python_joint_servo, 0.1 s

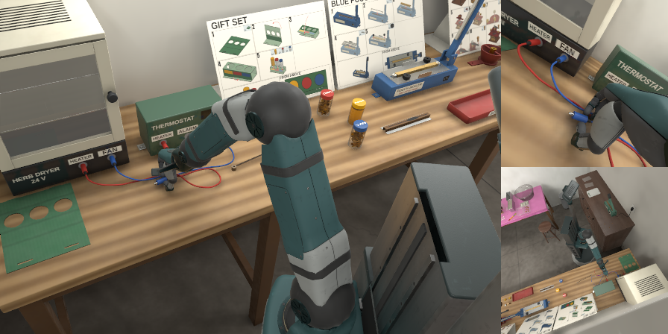R joints 49 24 120 -3 19, 434 -389 -1, 19 8 -98, 44 -90 1, 9, tips 17 29 106, 18 63 107, 7 44 75. Torso joints 460. Base. Camera 208 396 858, 0 -71 -70, -100 -6 6
arm.servo_j([0.852, 0.413, 2.088, -0.046, 0.332])
arm.gripper.move(0.009)
arm.move_thumb(0.017, 0.029, 0.106)
arm.move_index(0.018, 0.063, 0.107)
arm.move_middle(0.007, 0.044, 0.075)
torso.move(0.460)
base.move(0.000, 0.000, 0.000)

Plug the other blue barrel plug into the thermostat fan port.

arm.servo_j([0.851, 0.424, 2.081, -0.038, 0.333])
arm.gripper.move(0.005)
arm.move_thumb(0.017, 0.032, 0.106)
arm.move_index(0.018, 0.059, 0.108)
arm.move_middle(0.006, 0.044, 0.075)
